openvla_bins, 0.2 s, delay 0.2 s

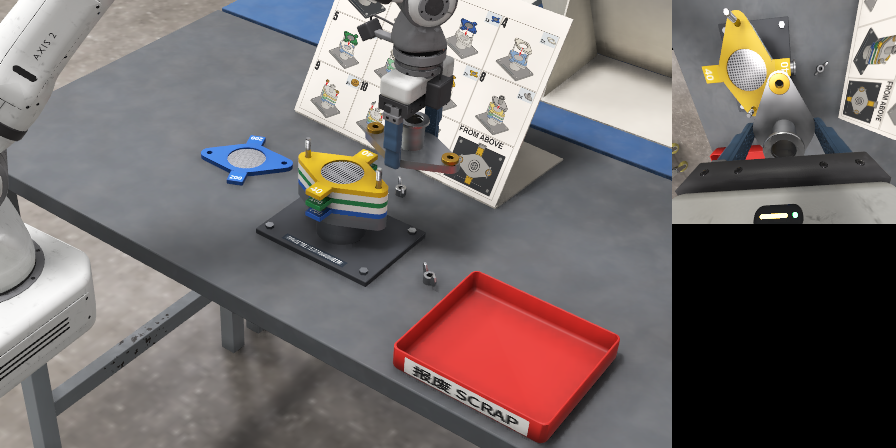R 105 -109 1533, -3 81 59, 60 -45 65, 83. Base. Camera 978, 2 -81 -59

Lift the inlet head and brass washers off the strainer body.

150 153 144 128 128 128 170 128 128 128
